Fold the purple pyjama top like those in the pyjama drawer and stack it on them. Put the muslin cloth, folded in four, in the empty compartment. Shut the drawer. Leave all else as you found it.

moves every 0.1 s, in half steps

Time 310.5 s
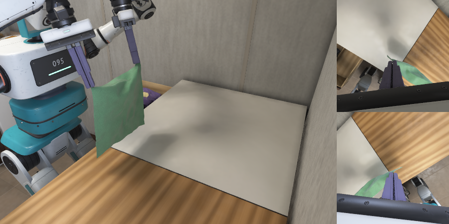C530 R445576419524597492407521471002e380537373 L473577470520597483524479405002e474540548

R477516521503500506500 L483516526503500506500
R477522523505500509500 L480524530505500509500
R482528518507500511500 L485528526507500509500
R488528513507500511500 L492528519507500511500
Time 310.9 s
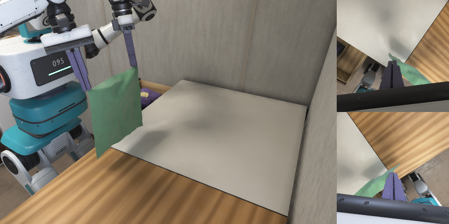C530 R441581423518598496406516471002e381538373 L469582476514598487526484405002e475543552

R495530505507500511500 L501528510507500511500
R504530501507500511500 L508530503505500511500
R513532494505502511500 L515532496507500511500
R519534490505502511500 L519532490507500511500
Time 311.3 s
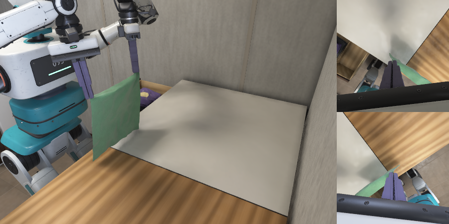C530 R442588423510600500404509472002e384542372 L471588476505600492527491404002e477546552

R524532487505500509500 L524534489505500509500
R524532485503500506500 L526534487503500506500
R526534485503500504500 L526532485501500504500
R528534483 L528532483501498504500e506508487
